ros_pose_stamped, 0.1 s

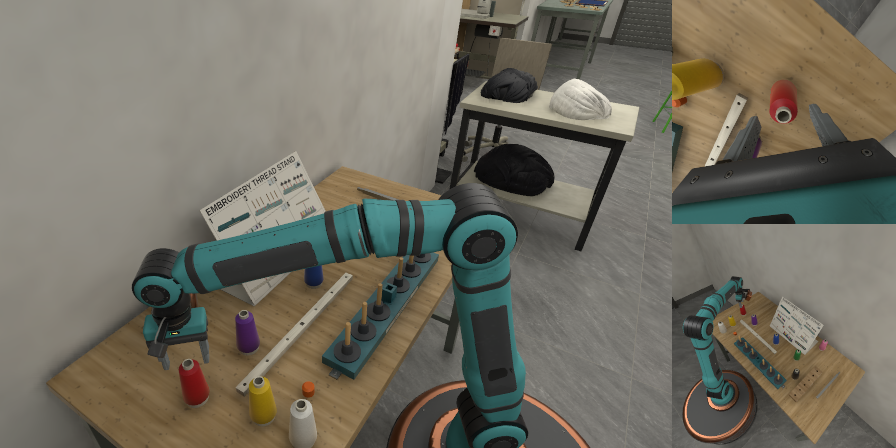R 665 339 133, 0 -1 -100, 78 63 0, 68. Base. Camera 127 733 883, 37 -74 -57, -89 -45 1
pose: {position: {x: 0.6654, y: 0.3386, z: 0.1327}, orientation: {x: 0.431, y: 0.903, z: -0.003, w: 0.002}}
gripper: {position: 0.0683}
base: {forward: 0.0000, left: 0.0000, turn_left: 0.000}

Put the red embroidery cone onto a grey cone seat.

pose: {position: {x: 0.6654, y: 0.3374, z: 0.0992}, orientation: {x: 0.431, y: 0.902, z: -0.003, w: 0.002}}
base: {forward: 0.0001, left: -0.0001, turn_left: 0.000}
